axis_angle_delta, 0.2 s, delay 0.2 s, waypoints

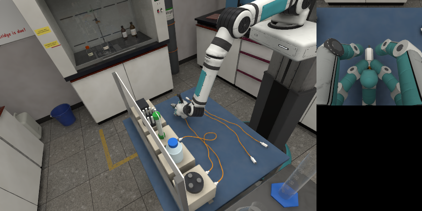R 640 -38 38, 21 -77 -60, -69 32 -65, 24, tips 0 -28 146, 27 -9 147, 5 9 147, 12 -17 93, -10 -1 147. Base. Camera 799 718 775, -4 -75 -66, -96 20 -18

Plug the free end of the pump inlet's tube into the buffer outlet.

position: -2.6 3.1 0.1; rotation: -0.27 0.35 0.90 9.8; gripper: 2.1; thumb: 0.0 0.0 0.0; index: 0.0 0.0 -0.1; middle: -0.5 -0.4 -0.3; ring: 0.0 0.0 0.0; little: 0.6 0.4 -0.4
base: 0.0 0.1 0.0
